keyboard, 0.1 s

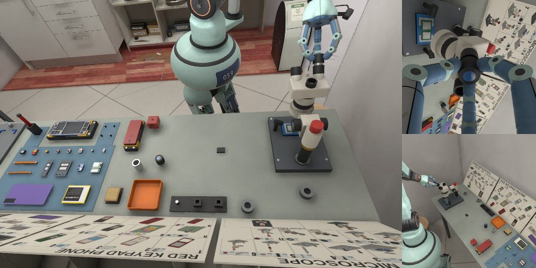R 288 418 573, -4 70 -72, -31 -69 -65, 25, tips 0 -20 146, 18 10 146, -18 11 146. Base. Camera 1514, -10 79 61, 99 13 0

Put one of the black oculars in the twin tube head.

> f1 s1 x14
